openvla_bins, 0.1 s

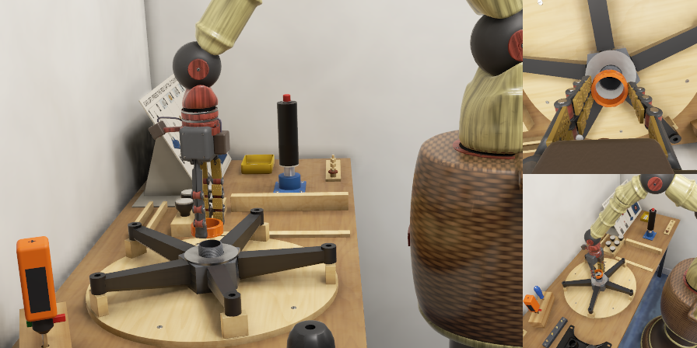R -98 83 1362, 4 96 28, -21 28 -94, 55. Base. Camera 582, -4 -96 -28

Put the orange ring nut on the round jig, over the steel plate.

128 131 127 127 125 127 86 128 128 128
